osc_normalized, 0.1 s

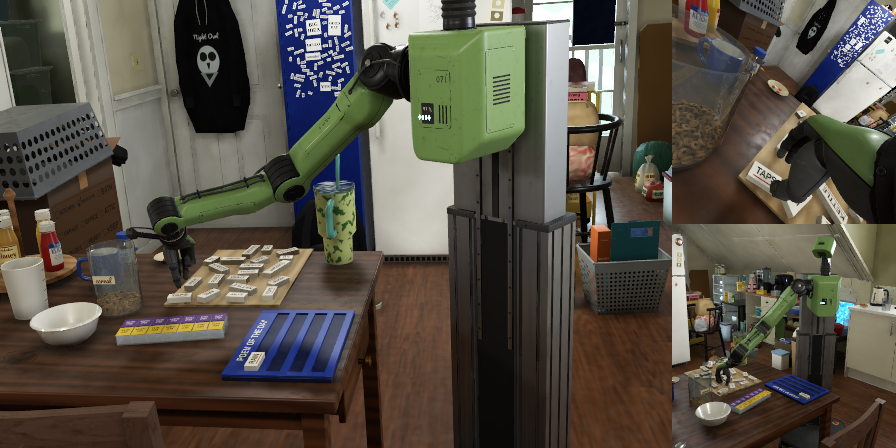R 382 -599 66, -4 -3 -100, -67 -74 5, 33, tips 15 23 124, 24 70 125, 7 71 125, -10 40 66. Base. Camera 1180 879 653, -64 -72 -28, -73 68 -7

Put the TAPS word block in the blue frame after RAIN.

[0.009, -0.008, -0.046, 0.016, -0.009, -0.006, 0.32, 0.000, 0.000, 0.000, 0.000, 0.000, 0.000, 0.000, 0.000, 0.000, 0.000, 0.000, 0.000, 0.000, 0.000, 0.000]
